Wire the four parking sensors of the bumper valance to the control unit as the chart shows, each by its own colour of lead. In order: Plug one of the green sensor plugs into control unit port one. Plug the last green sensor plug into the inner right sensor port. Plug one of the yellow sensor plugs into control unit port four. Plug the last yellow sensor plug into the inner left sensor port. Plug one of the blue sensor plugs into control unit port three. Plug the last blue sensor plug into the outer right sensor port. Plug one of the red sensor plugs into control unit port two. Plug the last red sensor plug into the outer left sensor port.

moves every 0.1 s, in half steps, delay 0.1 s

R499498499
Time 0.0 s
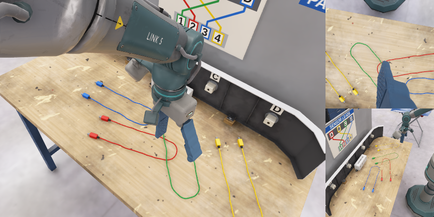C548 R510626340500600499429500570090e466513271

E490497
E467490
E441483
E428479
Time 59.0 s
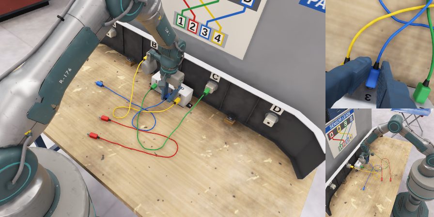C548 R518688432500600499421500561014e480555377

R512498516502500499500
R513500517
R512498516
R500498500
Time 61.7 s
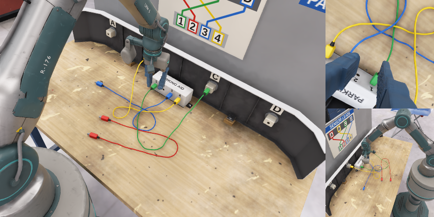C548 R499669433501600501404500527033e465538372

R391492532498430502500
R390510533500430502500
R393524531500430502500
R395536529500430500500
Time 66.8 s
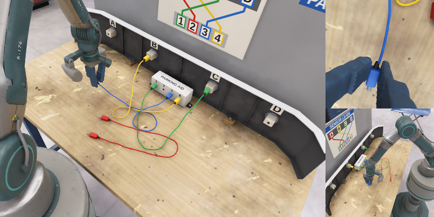C548 R445679434500600502438502421014e438536378

R502490368499530498500
R511494367499530499500
R527494370500528500500
R545494373500528500500
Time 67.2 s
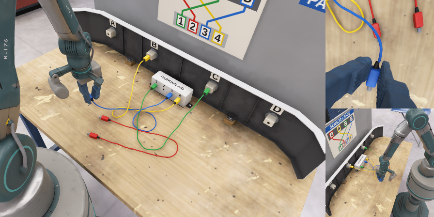C548 R446675407502600502423503436014e438524365

R563492382498528499500
R576492392498528499500
R594490409499530497500
R608490423497530496500
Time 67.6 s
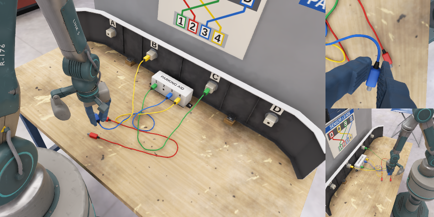C548 R458674382502600503412503453014e447519353

R614490427497528497500
R614488422500528496500
R613488421499530496500
R613488429497530495500
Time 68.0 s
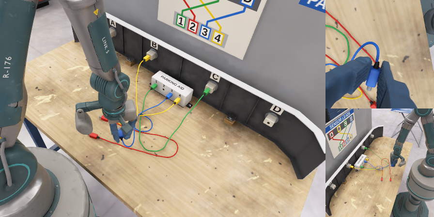C548 R481673366503600503404504473014e460517342

R620488444497528495500
R628488457497528495500
R632490472496530496500
R633492485498530496500
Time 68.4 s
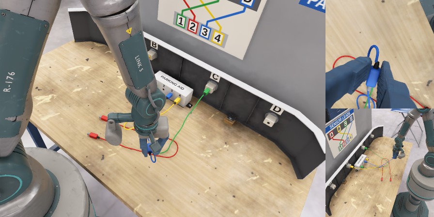C548 R509671353505600501400505497014e474520332

R634492497498528496500
R635492508498528496500
R633494519500528496500
R630494527499528496500
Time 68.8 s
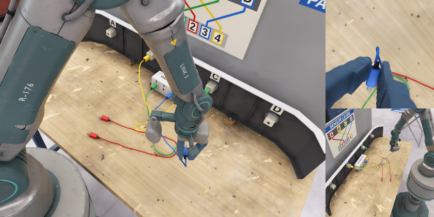C548 R534670353506600499401506516014e483525331

R628494533499528494500
R626494535498528494500
R627496538501528496500
R626496540500528496500
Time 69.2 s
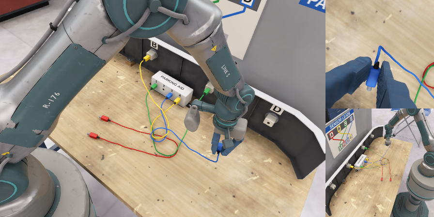C548 R561670359507600496407508536014e496536335

R623496547500530496500
R617494554500528496500
R600496561500520496500
R581496563499512496500
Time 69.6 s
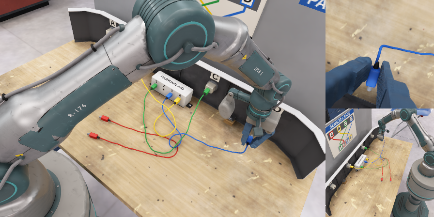C548 R588669369507600494417509556014e509554340

R555496552500506497500
R531496534
R513496517
R503496508
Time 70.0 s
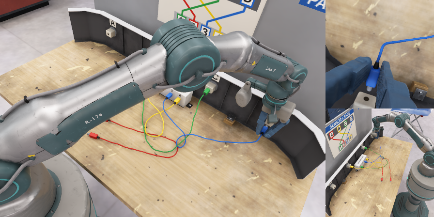C548 R601669380507600493421510560014e515570346

R500498503
hold
hold
R497496500
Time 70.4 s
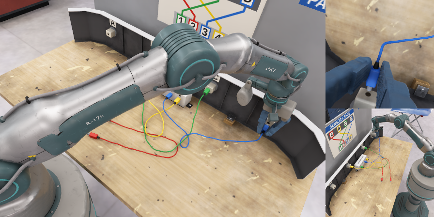C548 R602669381508599494421510560014e516572346

hold
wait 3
R496496501
R493496500
R493496500
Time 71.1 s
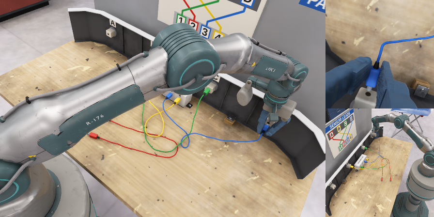C548 R602669381508599494421510560014e515572346

hold
hold
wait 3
R498496501
R500498503
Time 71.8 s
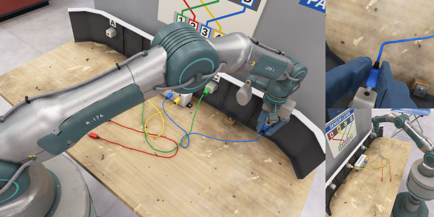C548 R602669381508599494421510560014e515571347

R501498504
R502498503
R502496503
R502496506
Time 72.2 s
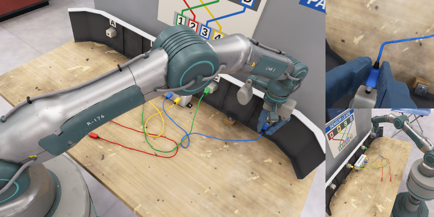C548 R603669382508599494421510560014e516573347

R504496509
R504498509
R505498509
R506498511
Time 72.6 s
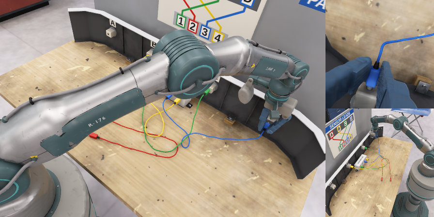C548 R604669383508600494421510560014e517576348

R507498512
R508498514
R509498515500500497500
R509498515
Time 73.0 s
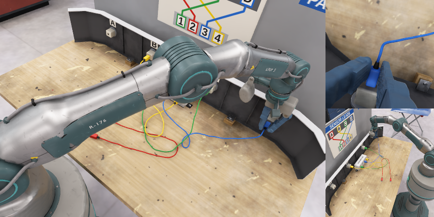C548 R605669385507600493421510560014e517580349

R497498500500500500500
R497498500502500499500
hold
hold
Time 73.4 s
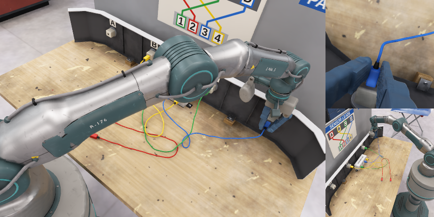C548 R605669385508600494421510561014e517580349

hold
hold
R496498498
R495498496500498497500
R494498495
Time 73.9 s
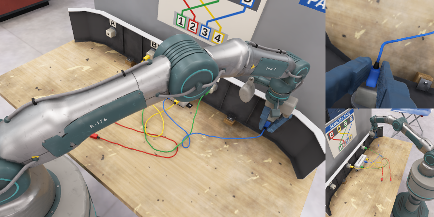C548 R605669385508599494421510561014e517579349

R494496495500500500500
R492496496
hold
R496496498500500500500
hold
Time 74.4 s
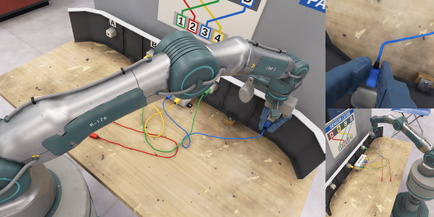C548 R605669385509599494421510560014e517577348

hold
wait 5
R496496498500500500510
R496496498500500500507
hold
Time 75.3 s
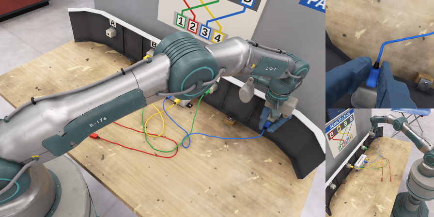C548 R605669385508599494421510560014e517577348

hold
hold
R493492498
R486486495500500500511
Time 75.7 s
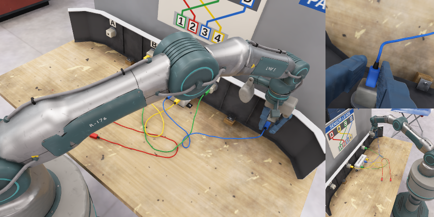C548 R605669385508599494421510560022e517577348

R470468490
R449444486500496500500
R418440492500482500500
R390458503500464503500
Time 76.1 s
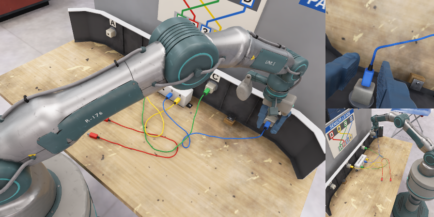C548 R599663383508599494420510559033e513566347

R372478511499454503500
R369488517500452504500
R368494518500452504500
R369498520499452504500
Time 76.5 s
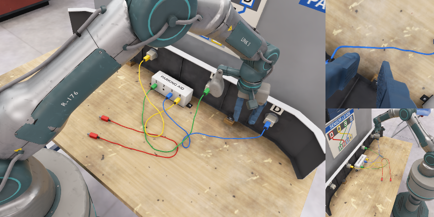C548 R575658385509600497406509533033e498543345

R369500519499450504500
R369504519499450506500
R369508518500452506500
R369514520500452504500
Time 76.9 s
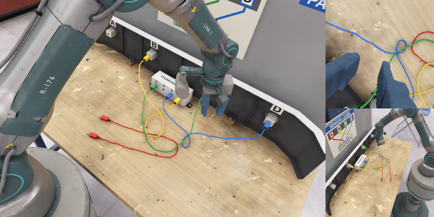C548 R544658389507600500401507492033e480529346

R369518521500452504500
R371522520499450506500
R373524518498450506500
R374526517498452504500
